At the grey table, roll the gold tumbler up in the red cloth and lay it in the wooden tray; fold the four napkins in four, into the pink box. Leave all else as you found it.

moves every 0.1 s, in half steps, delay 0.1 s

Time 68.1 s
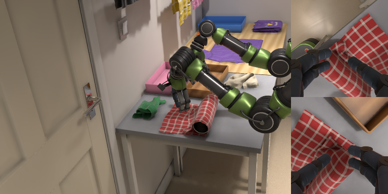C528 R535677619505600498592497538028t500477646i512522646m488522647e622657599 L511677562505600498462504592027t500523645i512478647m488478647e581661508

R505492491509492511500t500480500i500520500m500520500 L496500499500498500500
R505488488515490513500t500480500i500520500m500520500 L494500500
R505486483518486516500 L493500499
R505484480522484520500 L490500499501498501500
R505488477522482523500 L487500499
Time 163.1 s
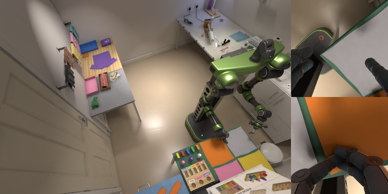C557 R661897349499600500401499484000t500497642i512501644m488501644e626834430 L731870364500600501457501410085t500552646i512449647m488449647e735835463

Ri500485492
Rt500517490i500485492m500485492
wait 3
Rt500511494i500490495m500490495
Rt500505497i500495498m500495498
Rt500499500i500500501m500500501
Rt500496502i500503502m500504502
Ri500503502
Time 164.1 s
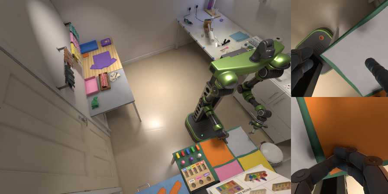C557 R661897349499600500401499484000t500496642i512500644m488501644e626834430 L731870364500600501457501410085t500552646i512449647m488449647e735835463

Rt500498501i500503501
R500504500t500501499i500501500m500501500 L500500498t500496500i500505500m500505500
R500496498t500492501i500510502m500510502 L501500490498504500500t500489500i500512500m500512500
R503486492t500476503i500523503m500523503 L502502482498508500500t500489500i500512500m500512500
R506470483t500470503i500535502m500534502 L503502470500514500500t500497500i500503500m500503500
R509460473t500473502m500528501 L506504459500518500500t500488498i500510499m500510499
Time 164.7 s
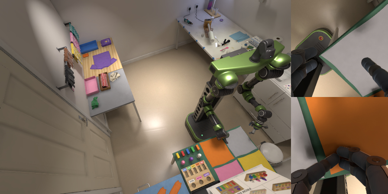C557 R661897349499600500401499484004t500487644i512509646m488509646e626835430 L732871362500600500455500411068t500543646i512458647m488458647e735835461

R512458457t500484500i500520500m500519500 L507506445500522500500t500496500i500503500m500503500
R514460440500502500500i500509499m500509499 L510510437500524500500t500485498i500512499m500512499
R517468430500506500500 L509512431500526500500t500503500i500499500m500499500
R517474424500510500500 L509512431500524500500t500504500
R517480422500514500500 L507514431500522500500
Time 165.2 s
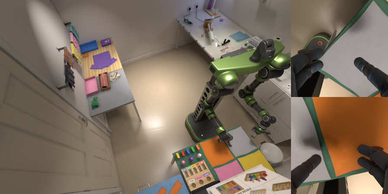C557 R664888338499600500401499485060t500461646i512538647m488538647e628837420 L733872350500600500441501419048t500532645i512467646m488467646e735837447

R517482422500514500500 L507514431500520500500
R517484422500514500500 L507516431498516500500
R516486420500514500500 L508518433498512500500
R518490420498512500500 L508518433
R518492420498510500500 L508518433500504500500
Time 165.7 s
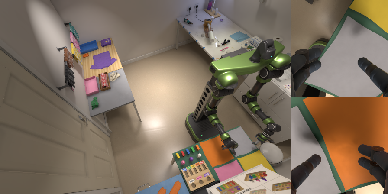C557 R668885320499600501400499495061t500461646i512538646m488538646e632837403 L735876334500600500430501429059t500539645i512463646m488462646e737837431

R519496422 L508518433
R518498420500504500500 L508518433
R518502420 L506518433
R518504420 L506520433
R519508422 L506522433
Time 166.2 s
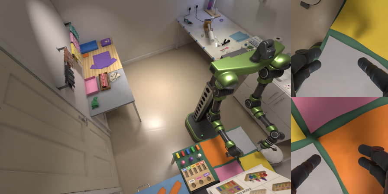C557 R672884302499600501400499500061t500461646i512538646m488538646e636835386 L737881319500600501429501430059t500539645i512463646m488462646e739834416

R519514424 L506526435
R519522426 L504532439
R517528432 L503540449
R511536451 L503544468
R505540473 L501544486
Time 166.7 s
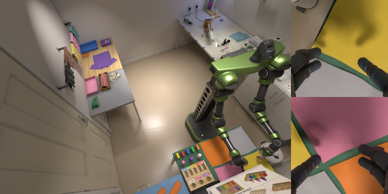C557 R677888285499600501400499500061t500461646i512538646m488538646e640829369 L738887305500600501429501430059t500539645i512463646m488462646e741829403

R501538492 L500536498
R500530500 L500526502
R500518502 L500514504
hold
hold
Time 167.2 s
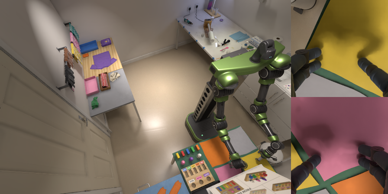C557 R677896281499600501400499500061t500461646i512538646m488538646e641827364 L738895302500600501429501430059t500539645i512463646m488462646e741827400

R500498502
hold
L500498502
hold
R500498504
R500496504
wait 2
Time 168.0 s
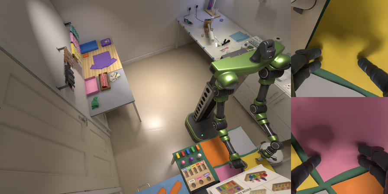C557 R677896281499600500400499500061t500461646i512538646m488538646e641827365 L738895302500600500429501430059t500539645i512463646m488462646e741827400

hold
R500500502 L500500502
R500506502 L500506502
R500512502 L500510502
R500514502 L500512502
R500514502 L500512500
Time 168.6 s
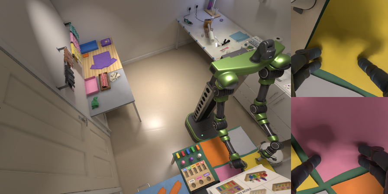C557 R678897281499600500400499500060t500461645i512538646m488538646e641827365 L738896303500600501429501430059t500539645i512463646m488462646e741827400

R500512502 L500510500
R500508502
R500506502m500499501 L500506500m500500501
Ri500499501 Lt500501501i500500501
hold
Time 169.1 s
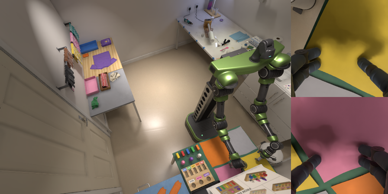C557 R678897281500600500400500500060t500461645i512538646m488539646e641826364 L738897303500600500429501430059t500538645i512462646m488462646e741827399

hold
Lt500502501
R500506502 L500506502
Rt500499501 Lt500503500
Lm500501500
hold
Rt500505500i500495500m500494500 Lt500495500i500505500m500505500
R498506502t500512500i500488500m500488500 L500504502t500488500i500512500m500512500
R500504502
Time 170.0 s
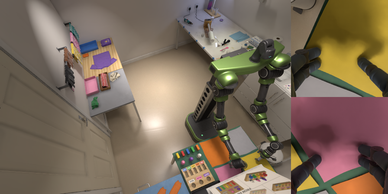C557 R678897281499600500400499500060t500461646i512538647m488538647e641826364 L738897302500600500429501430059t500539646i512462647m488462647e741827399

Rt500512500i500487500m500487500 Lt500488500i500512500m500512500
Rt500506499i500496499m500496499 L500506504t500498500i500502500m500501500
Rt500513496i500491497m500491497 Lt500488497i500510498m500510498
Rt500524492i500484495m500484495 Lt500477492i500517495m500517495
Rt500528489i500480493m500480493 L500504504t500472489i500522493m500522493
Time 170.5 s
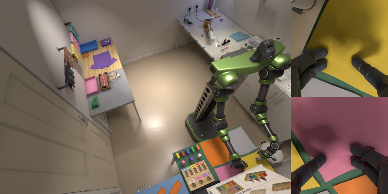C557 R678897281500600500400500500036t500471645i512525646m488525646e641826364 L739897302500600500429500430038t500528646i512473647m488473647e741827399

R500498502500500500500t500521492i500483495m500483495 L500498502t500479491i500520494m500518494
Rt500513495i500487496m500487496 Lt500487495i500514496m500513496
Rt500506499i500493499m500493499 Lt500495499
Rt500504500 Lt500497500i500505499m500505499
hold
